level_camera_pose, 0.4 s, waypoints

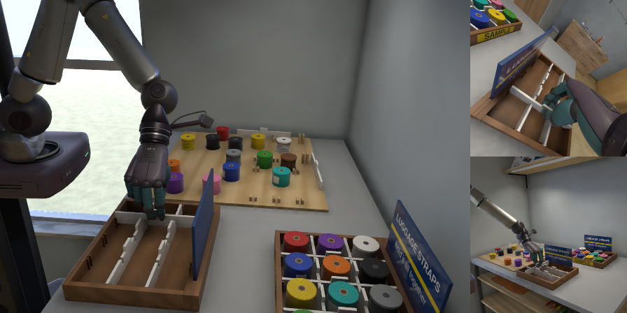R -146 404 618, -1 100 -3, -6 -3 -100, 2, tips 16 38 124, 24 55 125, 7 55 125, -10 41 61, -21 39 55. Base. Camera 455, 1 41 91, 100 -2 0
R463601404499600497494497400002t500500500i500500500m500500500r500500500l500500500 B500500500

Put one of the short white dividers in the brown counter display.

R463603404499600497495497400000t500504499i500498499m500498500
